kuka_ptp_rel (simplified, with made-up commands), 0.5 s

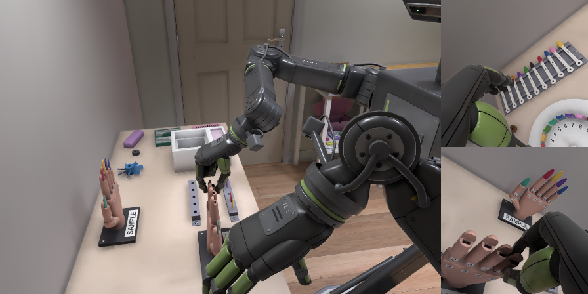R joints 103 25 -100 106 -122 83 -84, 524 -53 171, 8 1 -100, 98 -18 8, 5, tips 15 32 125, 16 58 126, 6 45 62, -10 42 56, -22 42 51. L joints 69 54 -35 110 63 -102 37, 495 298 270, 0 0 -100, -100 0 0, 96, tips 15 12 123, 21 -106 124, 4 -106 125, -13 -107 122, -28 -104 102. Torso joints 354. Base. Camera 569 554 609, -10 -87 -47, -99 13 -3

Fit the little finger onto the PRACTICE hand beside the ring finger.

R: PTP_REL {A1 -0.81, A2 -0.20, A3 -0.58, A4 -0.02, A5 -1.00, A6 -0.41, A7 0.63}
R: GRIP(0.0)
